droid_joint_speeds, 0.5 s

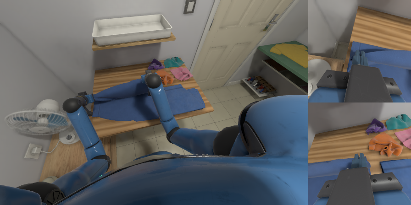R joints -16 19 121 -14 -86 11, 631 -109 957, 82 -1 -58, 0 -100 0, 4. L joints 12 12 117 10 -80 -10, 621 296 879, 76 0 -65, 0 -100 0, 4. Torso joints 537. Base. Camera 98 -18 1450, 53 -14 -84, -26 -97 0

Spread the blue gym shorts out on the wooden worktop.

[-0.01, -0.04, 0.06, 0.00, -0.03, 0.00, 0.94, 0.00, -0.01, 0.01, -0.01, -0.01, 0.00, 0.98, 0.000, 0.001, 0.000, 0.000]
